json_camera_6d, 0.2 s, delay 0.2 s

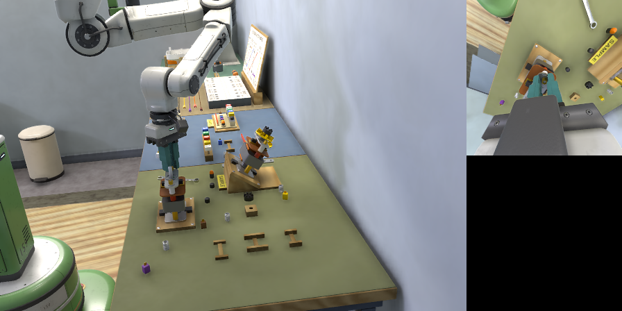R -167 25 1149, 6 91 40, 67 -34 67, 16. Base. Camera 608, -6 -91 -40
{"arm": {"position": [-0.167, 0.025, 1.149], "rotation": [-0.743, -0.223, 0.631, 0.666, -0.338, 0.665], "gripper": 0.016}, "base": [0.000, 0.000, 0.000]}

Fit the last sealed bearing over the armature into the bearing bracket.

{"arm": {"position": [-0.167, 0.015, 1.145], "rotation": [-0.747, -0.222, 0.627, 0.661, -0.339, 0.669], "gripper": 0.025}, "base": [0.000, 0.000, 0.000]}
